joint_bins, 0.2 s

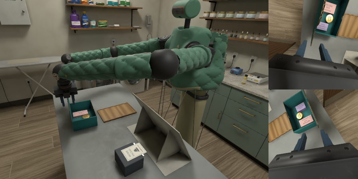R joints 74 36 -74 74 106 -73 -54, 954 -157 209, -2 58 -82, 100 -7 -7, 48. L joints 101 39 -110 83 109 -67 -44, 923 217 248, 3 -23 -97, -99 -14 0, 43. Torso joints 803. Base. Camera 782 1048 715, -26 -86 -44, -96 28 3

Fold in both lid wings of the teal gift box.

129 120 132 111 139 118 94 101 128 128 128 127 128 128 128 99 128 128 128 128
